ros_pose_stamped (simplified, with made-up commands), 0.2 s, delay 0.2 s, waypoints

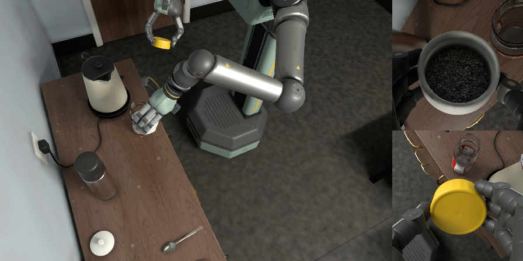R 497 132 323, 40 41 -82, 85 -50 17, 59, tips 0 -37 145, 23 28 147, 0 39 147, -23 33 147. L 642 345 198, 57 -7 -82, -70 -56 -44, 80, tips 0 50 145, 23 -43 147, 0 -48 147, -23 -41 147. Camera 749 860 1009, -26 -44 -86, -90 42 5
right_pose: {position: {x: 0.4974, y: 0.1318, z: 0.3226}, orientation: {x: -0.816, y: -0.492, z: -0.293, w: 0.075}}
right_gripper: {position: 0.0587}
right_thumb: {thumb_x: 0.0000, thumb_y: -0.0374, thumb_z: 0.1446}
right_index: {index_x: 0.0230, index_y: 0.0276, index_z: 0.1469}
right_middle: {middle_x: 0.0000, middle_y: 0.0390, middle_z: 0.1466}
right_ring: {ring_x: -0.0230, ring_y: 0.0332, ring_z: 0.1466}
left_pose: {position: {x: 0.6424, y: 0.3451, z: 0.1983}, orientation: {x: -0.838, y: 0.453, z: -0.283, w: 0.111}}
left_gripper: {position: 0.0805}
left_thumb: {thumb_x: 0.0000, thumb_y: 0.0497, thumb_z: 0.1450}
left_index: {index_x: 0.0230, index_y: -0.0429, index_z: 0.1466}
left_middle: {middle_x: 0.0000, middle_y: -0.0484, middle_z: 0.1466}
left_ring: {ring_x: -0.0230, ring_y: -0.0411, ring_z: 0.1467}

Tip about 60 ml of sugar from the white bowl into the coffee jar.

right_pose: {position: {x: 0.4971, y: 0.1314, z: 0.3221}, orientation: {x: -0.819, y: -0.489, z: -0.292, w: 0.076}}
right_gripper: {position: 0.0440}
right_thumb: {thumb_x: 0.0000, thumb_y: -0.0127, thumb_z: 0.1388}
right_index: {index_x: 0.0230, index_y: 0.0154, index_z: 0.1445}
right_middle: {middle_x: 0.0000, middle_y: 0.0254, middle_z: 0.1447}
right_ring: {ring_x: -0.0230, ring_y: 0.0186, ring_z: 0.1433}
left_pose: {position: {x: 0.6605, y: 0.3366, z: 0.2083}, orientation: {x: -0.765, y: 0.568, z: -0.265, w: 0.153}}
left_gripper: {position: 0.0655}
left_thumb: {thumb_x: 0.0000, thumb_y: 0.0227, thumb_z: 0.1420}
left_index: {index_x: 0.0230, index_y: -0.0267, index_z: 0.1448}
left_middle: {middle_x: 0.0000, middle_y: -0.0342, middle_z: 0.1458}
left_ring: {ring_x: -0.0230, ring_y: -0.0258, ring_z: 0.1448}
